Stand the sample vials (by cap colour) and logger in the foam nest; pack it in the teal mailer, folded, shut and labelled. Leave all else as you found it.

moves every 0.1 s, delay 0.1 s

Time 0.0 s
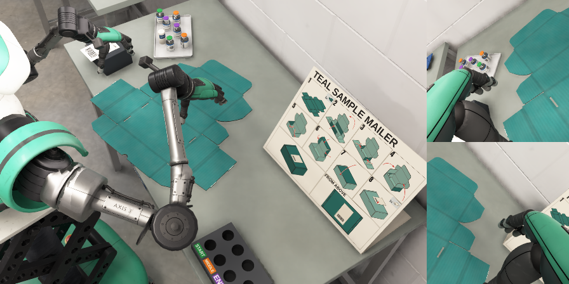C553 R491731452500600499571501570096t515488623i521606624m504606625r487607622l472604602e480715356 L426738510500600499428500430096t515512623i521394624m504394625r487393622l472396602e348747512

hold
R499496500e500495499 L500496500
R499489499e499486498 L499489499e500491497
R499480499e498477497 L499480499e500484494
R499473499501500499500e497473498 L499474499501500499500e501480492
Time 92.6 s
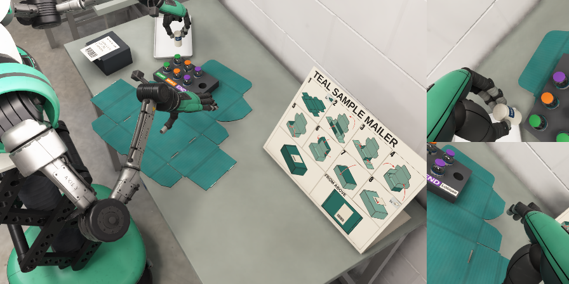C553 R481754462499600499576501565096t515464606i521630607m504630608r488631604l470623586e440727367 L473747550500600500405500468019t515472624i523437625m506439626r490457556l479458551e366724550

L528500454
L528500453
L528500453500499499500
L525504459
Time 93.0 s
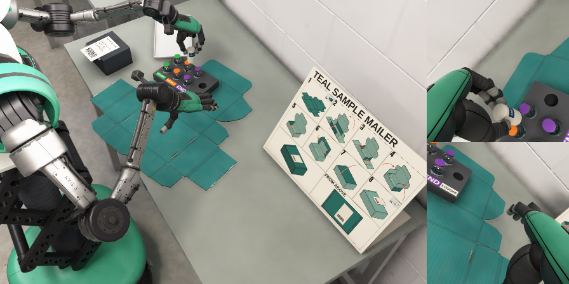C553 R481754462499600499576501565096t515464606i521630607m504630608r488631604l470623586e440727367 L485747529500600500405500468019t515472624i523437625m506439626r490457556l479458551e380724541

L518512469e517498483
L511520482e507501490
L504529493
L500527499
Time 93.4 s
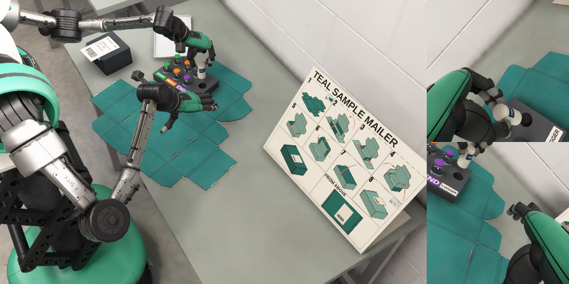C553 R481754462499600499576501565096t515464606i521630607m504630608r488631604l470623586e440727367 L492754518500600500406500467019t515472624i523437625m506439626r490457556l479458551e387724533

L499513500
hold
hold
hold
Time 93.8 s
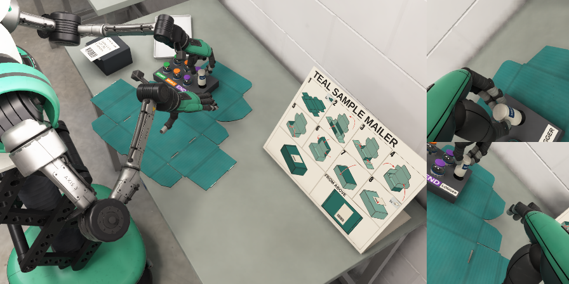C553 R481754462499600499576501565096t515464606i521630607m504630608r488631604l470623586e440727367 L491759518500600500406500467019t515472624i523437625m506439626r490457556l479458551e386726532

L500501501
L501503501
L502504500
L502504500
L501505500
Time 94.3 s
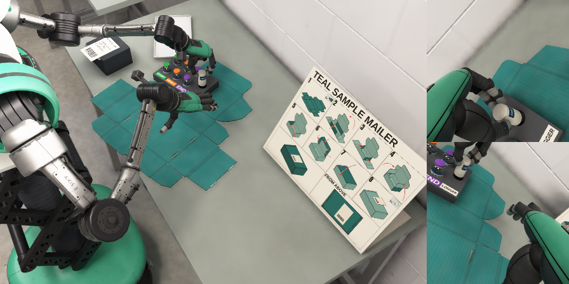C553 R481754462499600499576501565096t515464606i521630607m504630608r488631604l470623586e440727367 L492760518500600500406500467019t515472624i523437625m506439626r490457556l479458551e386726532

L500505500
L500505500
L500505500
L500506500t500490498i500505499
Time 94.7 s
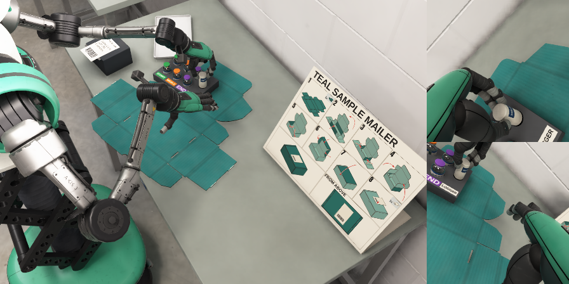C553 R481754462499600499576501565096t515464606i521630607m504630608r488631604l470623586e440727367 L492762518500600500406500467019t515472624i523437625m506440626r490457556l479458551e386726531

L500505500t499492498i500504499m500505498
L499505500
L499505500t500491498
L500506500i499503499
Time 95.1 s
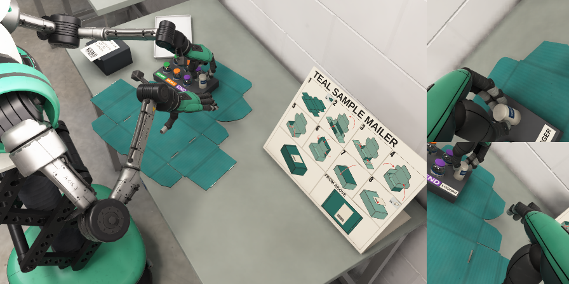C553 R481754462499600499576501565096t515464606i521630607m504630608r488631604l470623586e440727367 L492765518500600500406500467019t515473624i524438625m507440626r490457556l479458551e386727531

L500506500
L500505500
L500505500
L500504500t501490498i500504499
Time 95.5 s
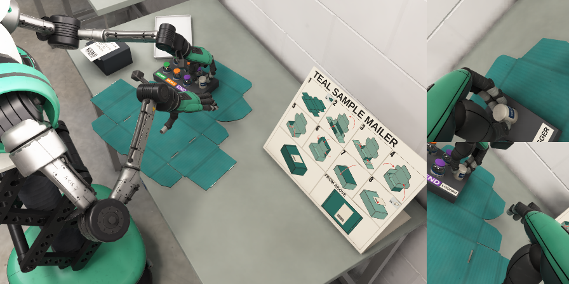C553 R481754462499600499576501565096t515464606i521630607m504630608r488631604l470623586e440727367 L492767518500600500406500467019t515473624i524437625m507440626r490457556l479458551e385728530

hold
Lt501488497m499506497
Lt501487497i499505498
hold
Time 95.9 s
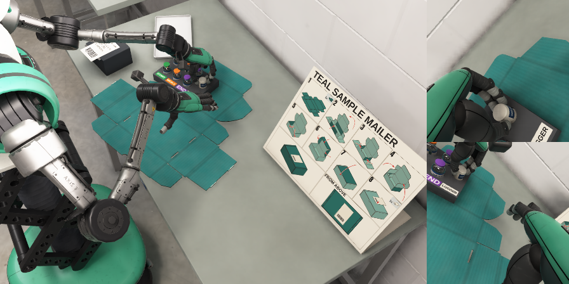C553 R480754462499600499576501565096t515464606i521630607m504630608r488631604l470623586e440727367 L492768518500600500406500467019t515472624i524438625m506440626r490457556l479458551e385728530

Rt500500501i500499501
Rt500504505i500494506m500497503r500498502 Li499505499
Rt502511510i500487511m500491508r500493507l500499501
Rt500519514i500481514m500481514r500487511l500493508
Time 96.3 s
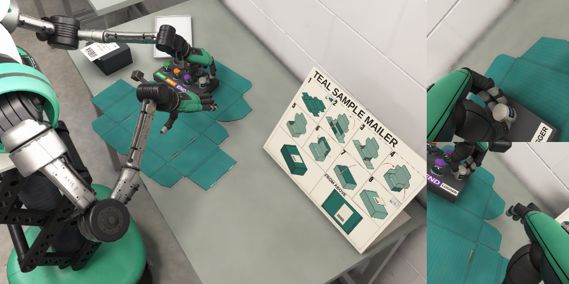C553 R480754462499600499576501565096t515466610i521627611m504629610r488630605l470623586e440727367 L492768518500600500406500467018t515472624i524438625m506440625r490457556l479458551e385728530

Rt501518511i500483510m500480513r500485512l501487512
Rt501513506i500488506m500487508r500484510l501486512
Rt499506502m500493503r500488506
Rl500496503
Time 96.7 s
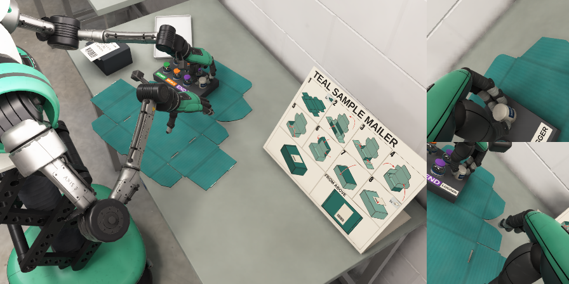C553 R480754462499600499576501565096t517486622i521605624m504608624r488611620l472607600e440727367 L492768518500600500406500467018t515472624i524438625m506440625r490457556l479458551e385728530

hold
Rt500505502i500499501m500498501r500495501l501496502 Lt501494499i499503499m500503499
Rt500504502i500497501m500496501 Lt500501500i500501500m500501500
Rt500503501r500497500 Li500499500m500499500
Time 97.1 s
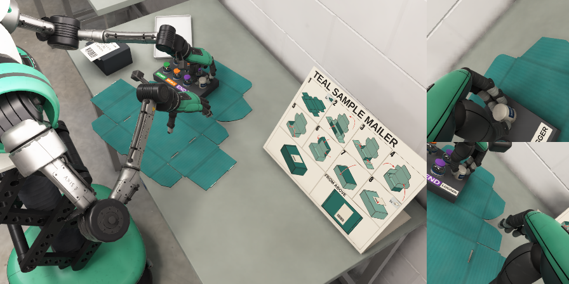C553 R480754462499600499576501565096t515490624i521604625m504605625r488604622l473601604e440727367 L492768518500600500406500467019t515473625i524437625m506440625r490457556l479458551e385728530

Rl499502499 Lt500501500i500498500m500498500
Lt500501500i500497500m500497500
Lt500502500i500497500m500497500
Lt500508500i500492500m500489500r500500503l500501502
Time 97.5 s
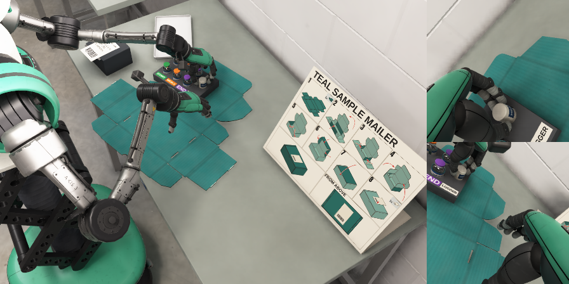C553 R481754462499600499576501565096t515492624i521602625m504602626r488603621l473600605e440727367 L492768518500600500406500467024t515475625i524435625m506437625r490457556l479458551e385728530

Lt500512500i500487500m500485500r500501504l500502505
Li500488500m500486500r501503504l500501504
Lr500501505
Lr500501505l500500502
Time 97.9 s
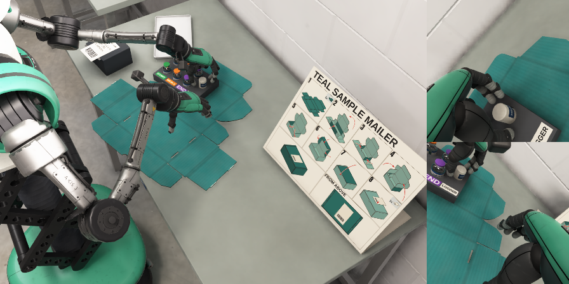C553 R481754462499600499576501565096t515492624i521602625m504602626r488603621l472600604e440727367 L492768518500600500406500467049t515486625i524421625m506421625r490460561l478460555e385728530

Lr500500504
Ll500500502
Lr500500501
Lr500500501l501500501
Ll501500501
hold
Ll500501501
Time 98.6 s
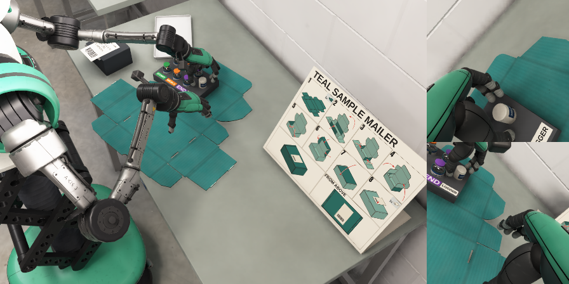C553 R481754462499600499576501565096t515492624i521602625m504602626r488603621l472600604e440727367 L492768518500600500406500467052t515487625i524420625m506420625r490460566l479460558e385728530

L500490500
L500471500
L499456501
L497452503
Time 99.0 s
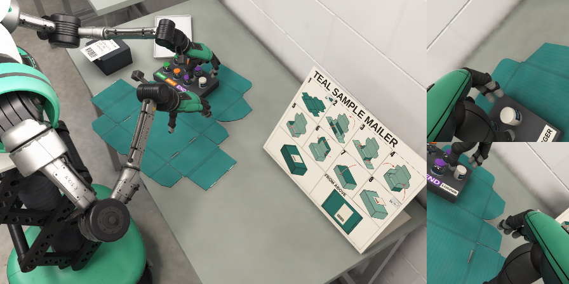C553 R481754462499600499576501565096t515492624i521602625m504602626r488603621l472600604e440727367 L492760518501600500406501467052t515487625i524420625m506420625r490460566l478461559e386727531

L487461510
L473477522
R499500509 L462491532500500501500e467505528
R497500526500499500500 L456497536e460505529
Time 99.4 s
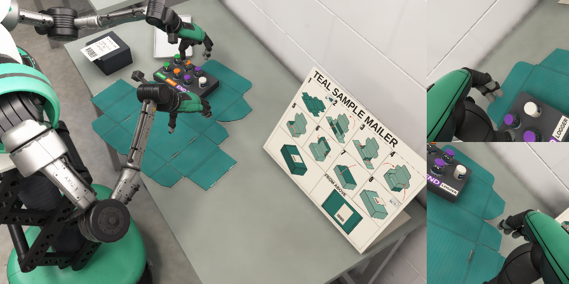C553 R481754462499600499576501565096t515492624i521602625m504602626r488603621l472600604e440727367 L485747524501600500406501467052t515487625i524420625m506420625r490460566l478461559e384725537

R495501542500498500500 L455499537e457504527
R495500552500497500500 L455500537
R495501556500497499500 L456500537
R494500557501497499500 L456498537
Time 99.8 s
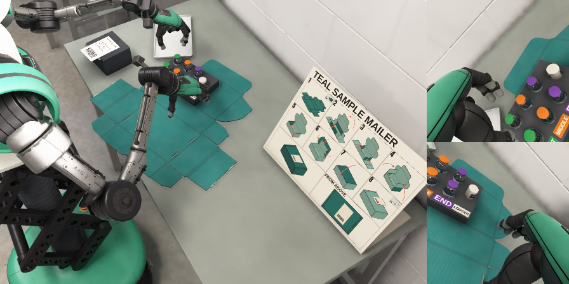C553 R479755481499600499574502567096t515492624i521602625m504602626r488603621l472600604e443732383 L466746540501600500406501467052t515487625i524420625m506420625r490460566l478461559e366727548

R494501556501497500500 L455498537
R494501556501497500500 L455498536
R494501557501497499500 L457499535
R494501557501497499500 L459499534
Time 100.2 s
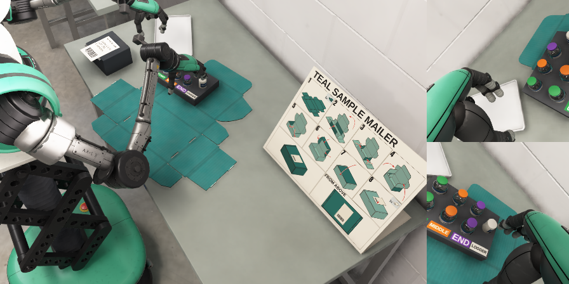C553 R477756505499600499571501571096t515492624i521602625m504602626r488603621l472600604e446733406 L447745556501600500406501467052t515487625i524420625m506420625r490460566l478461559e345723556

R494501557501498499500 L469499526
R494501556501498500500 L486499512
R496501543501498500500
R499501521 L501500500
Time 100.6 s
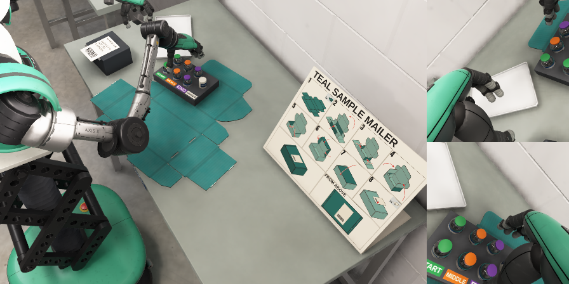C553 R474756529499600499568501573096t515492624i521602625m504602626r488603621l472600604e444729428 L437745565501600500406501467052t515487625i524420625m506420625r490460566l478461559e331718559

hold
hold
hold
R500500500
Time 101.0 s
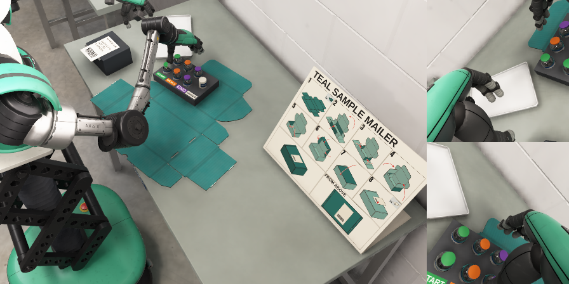C553 R474756532500600500568501574096t515492624i521602625m504602626r488603621l472600604e444727432 L437745565500600500406500467052t515487625i524420625m506420625r490460566l478461559e331718559

hold
R500500501 L499500501
L499500500
R500499501
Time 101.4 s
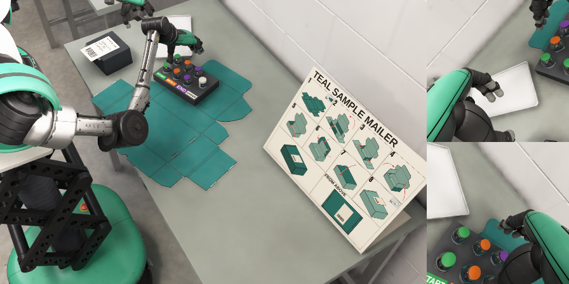C553 R474756532500600500568500574096t515492624i521602625m504602626r488603621l472600604e443727432 L437745565500600500406500467052t515487625i524420625m506420625r490460566l478461559e331718559

L500500500
hold
R500502500
R499512502500499500500
R497523504500498500500
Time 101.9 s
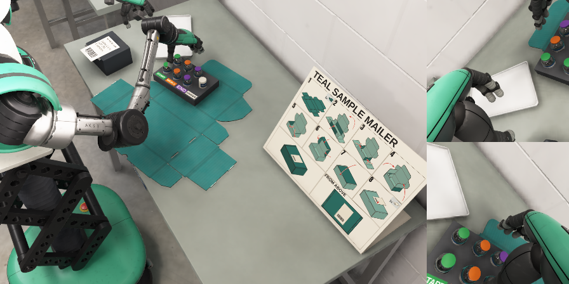C553 R475756532500600500568500573096t515492624i521602625m504602626r488603621l472600604e443727433 L437746565500600500406500467052t515487625i524420625m506420625r490460566l478461559e331718559

R497525503
R499522502501499499500
R500520500
R500518500
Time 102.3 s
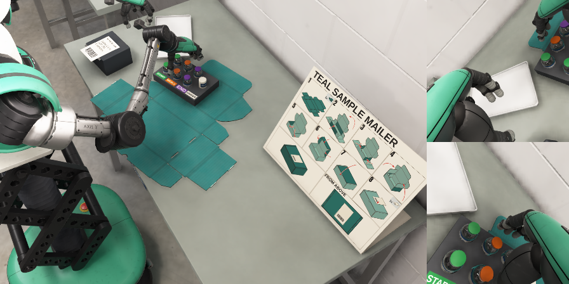C553 R474766534500600500566500575096t515492624i521602625m504602626r488603621l472600604e441729432 L437746565500600500406500467052t515487625i524420625m506420625r490460566l478461559e331718559

R500511499500500500500
R500504500
hold
hold
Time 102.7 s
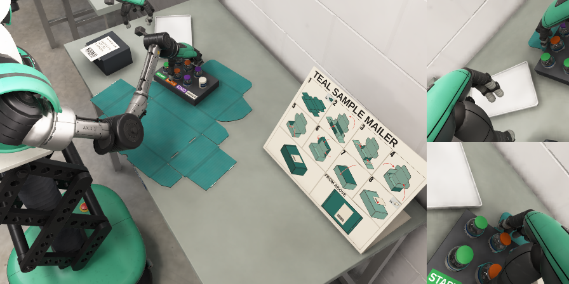C553 R474771534500600500566500575096t515492624i521602625m504602626r488603621l472600604e440730432 L437745565500600500406500467052t515487625i524420625m506420625r490460566l478461559e331718559

hold
hold
R500499499
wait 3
Rt500506500i500496500m500496499r500495500l500495502
hold
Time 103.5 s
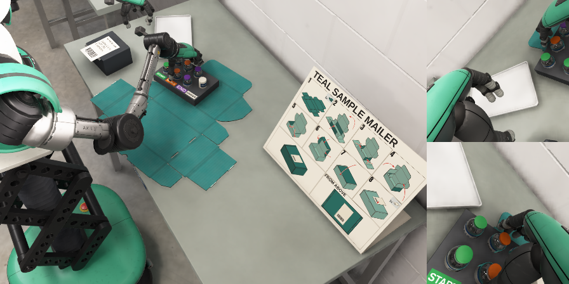C553 R474771534500600500566500575095t515492624i521602625m504602626r488602621l472600605e440730432 L437746565500600500406500467052t515487625i524420625m506420625r490460566l478461559e331718559

Rt500505500i500496500m500495500r500495500l500495502
Rt500505500i500496500m500494501r500495500l499494502
Rt500506500i500496500m500494500r500495500l499494501
Rt500501500i500496500m499495500r500495500l499497500
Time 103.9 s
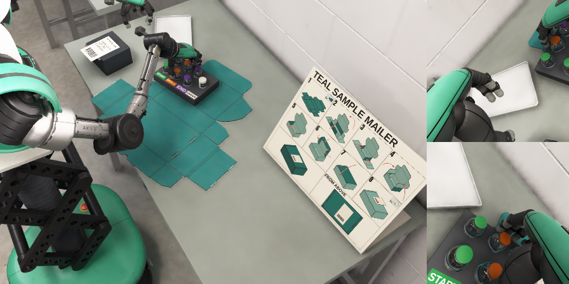C553 R474771534500600500566500575081t515499624i521595626m505595626r488595621l473587610e440730432 L437745565500600500406500467052t515487625i524420625m506420625r490460566l478461559e331718559

Ri500496500m499495500r500495500l499504499
Ri500496500m500495500r500495500
Ri500496500m500495500r500495500
Rt500505501i500499500m500499500l500502499
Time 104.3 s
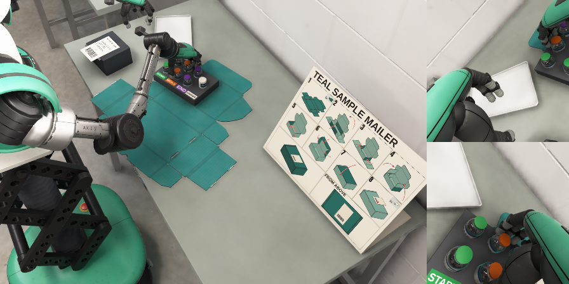C553 R474771534500600500566500575077t515498624i521591626m504590625r488588621l472589609e440730432 L437746565500600500406500467052t515487625i524420625m506420625r490460566l478461559e331718559

R499500499t500519501i500494501m500497500
Rt501534498i499486500m500493499l500499500
Rt502543494i499479499m500488498
R501501500i499479499m501487499
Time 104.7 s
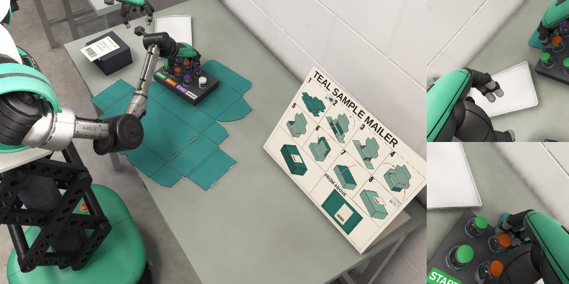C553 R473771533500600500566499575072t515503625i521590626m503590625r488586621l473587610e440730432 L437745565500600500406500467052t515487625i524420625m506420625r490460566l478461559e331718559

Rt503541493i499477498m501485498r500499500
Rt503540493
hold
hold
hold
Rt503540493
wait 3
Rm501486499
hold
Rt504540494
Ri498478498
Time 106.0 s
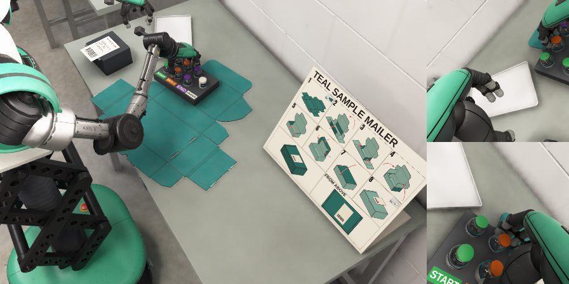C553 R474771534500600500566499575070t515504625i522589626m503590625r488585621l473586610e440730432 L437745565500600500406500467052t515487625i524420625m506420625r490460566l478461559e331718559

hold
hold
hold
hold
Rt503540493
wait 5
Rm502485498
hold
Ri497477499
hold
hold
Ri498477498
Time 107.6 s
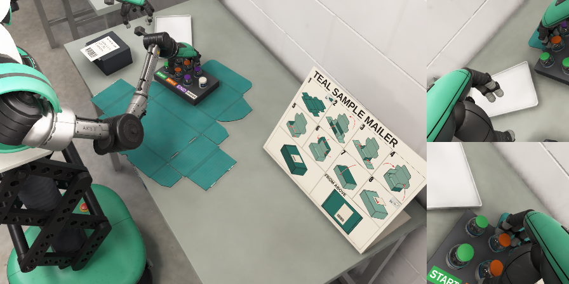C553 R474771534501600500566499575070t516504625i521590626m504590625r488585621l473587610e440730432 L437745565500600500406500467052t515487625i524420625m506420625r490460566l478461559e331718559

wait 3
Rm501485499
Rl500502500
hold
Rl499501500
Rt502539493l499500500
hold
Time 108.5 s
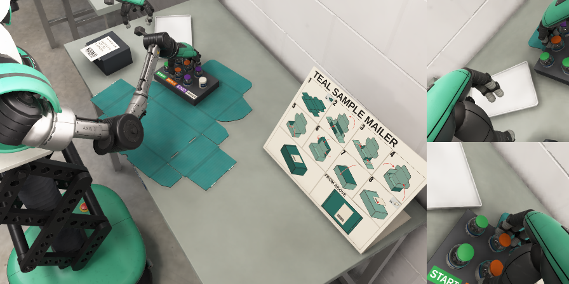C553 R474771534501600500566499575070t516504625i521590626m503590625r488585621l473589609e440730432 L437745565500600500406500467052t515487625i524420625m506420625r490460566l478461559e331718559

hold
R500491500t502539494l500499500e505495500
R500480500
R500472500
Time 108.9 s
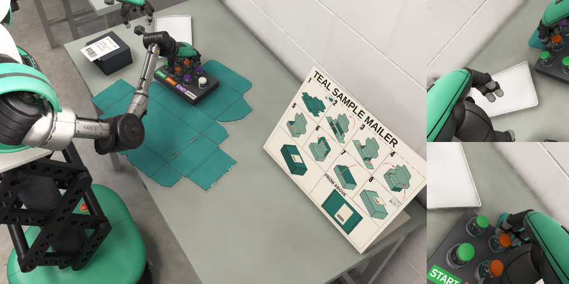C553 R474769533501600500566500575070t515505625i521590626m503590626r488585621l473587610e441730432 L437745565500600500406500467052t515487625i524420625m506420625r490460566l478461559e331718559

R500472500l500499500
R500472500
R499474500l500499500
R499484500
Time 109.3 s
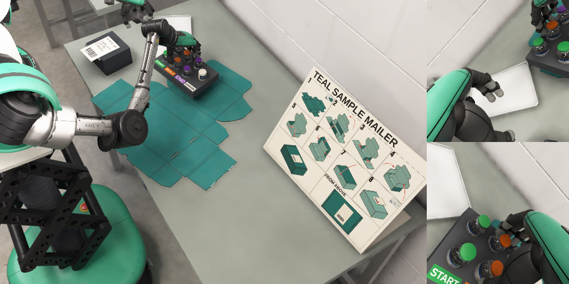C553 R474758533500600500566500575070t515505625i521590626m503590626r488585621l473586610e443727432 L437746565500600500406500467052t515487625i524420625m506420625r490460566l478461559e331717559

R500493500l500499500
hold
hold
hold
hold
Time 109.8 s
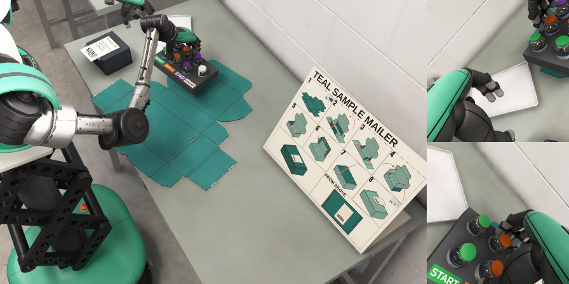C553 R474755534500600500566500575070t515505625i521590626m504590626r488585621l473585610e444726433 L437746565500600500406500467052t515487625i524420625m506420625r490460566l478461559e331717559

hold
hold
hold
Rm502485498
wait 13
Rt501539494
hold
hold
B499499500
B497498500
B495497500
B495496500
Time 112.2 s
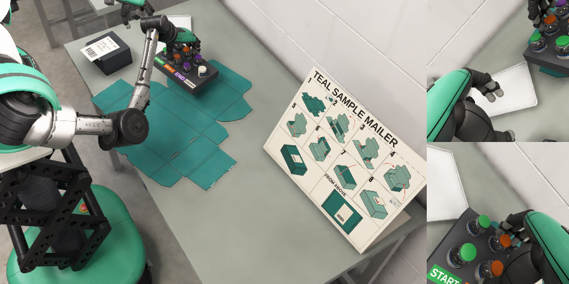C553 R474755533500600500566500575070t515505625i521590626m504590626r488585621l473585610e444726432 L437746564500600500406500467052t515487625i524420625m506420625r490460566l478461559e331717559

B494496500
B493495500
B492494500
B492494501
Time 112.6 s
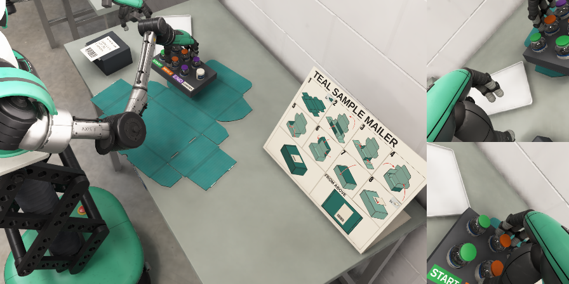C553 R472755530500600500566500575070t515505625i521590626m504590626r488585621l473585610e442726430 L435746561500600500406500467052t515487625i524420625m506420625r490460566l478461559e329717556

B491495501
B491494500
R499499500 B492494500
B492494500
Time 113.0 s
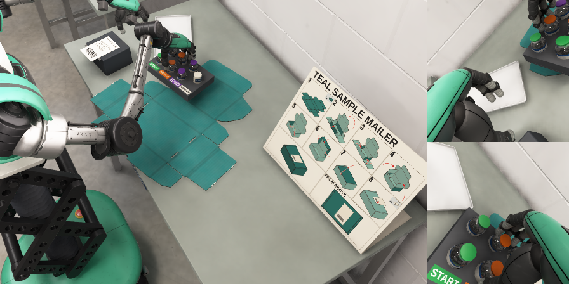C553 R470755526500600500566500575070t515505625i521590626m504590626r488585621l473585610e440726426 L433746557500600500406500467052t515487625i524420625m506420625r490460566l478461559e327717552

B493495500
B494495500
B495496500
Rt502539494 B495497500
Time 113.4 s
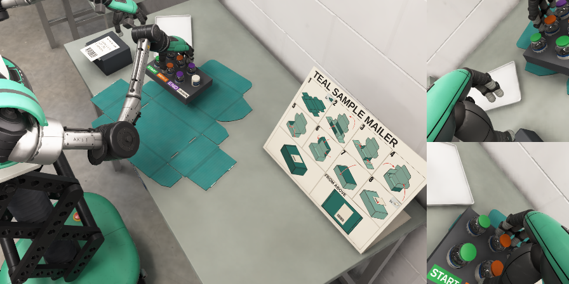C553 R468755522500600500566500575070t515505625i521590626m504590626r488585621l473585610e439726422 L432746554500600500406500467052t515487625i524420625m506420625r490460566l478461559e326717548

B496498500
hold
hold
B499499500
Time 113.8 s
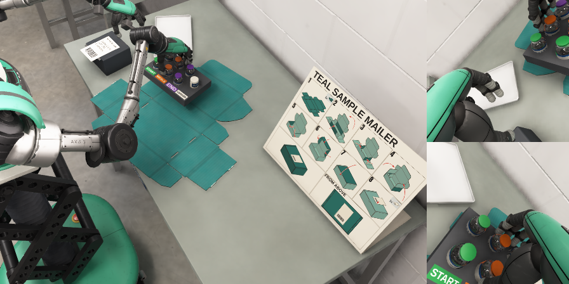C553 R468755521500600500566500575070t515505625i521590626m504590626r488585621l473585610e438726420 L431745553500600500406500467052t515487625i524420625m506420625r490460566l478461559e325717547

B498498500
B497498500
B495497501
B494496501
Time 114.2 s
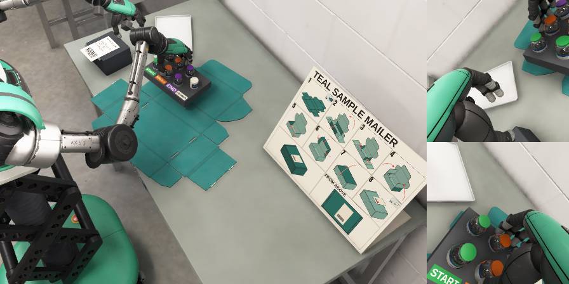C553 R467755520500600500566500575070t515505625i521590626m504590626r488585621l473585610e438726420 L431746552500600500406500467052t515487625i524420625m506420625r490460566l478461559e325717546

B493495500
B492495500
B492494500
B492494500
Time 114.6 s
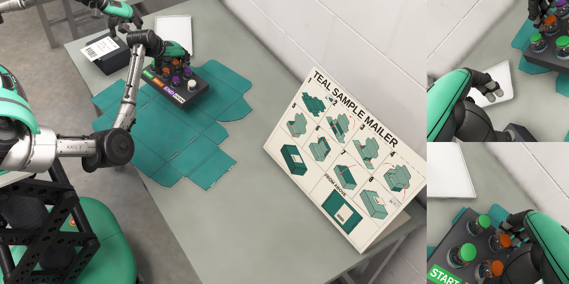C553 R465755517500600500566500575070t515505625i521590626m504590626r488585621l473585610e436726417 L429746548500600500406500466052t515487625i524420625m506420625r490460566l478461559e323717543

B492494500
B491494500
B492494500
B492495501
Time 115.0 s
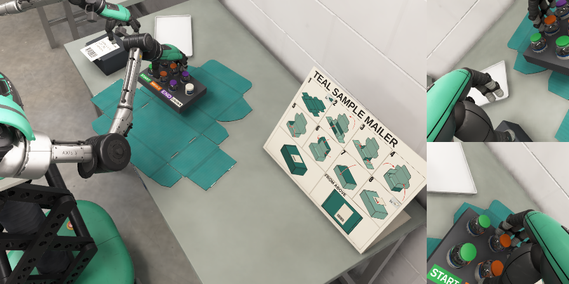C553 R464755513500600500566500575070t515505625i521590626m504590626r488585621l473585610e434726413 L427746544500600500406500466052t515487625i524420625m506420625r490460566l478461559e321717539

B493496501
B494496500
B496496500
B497497500
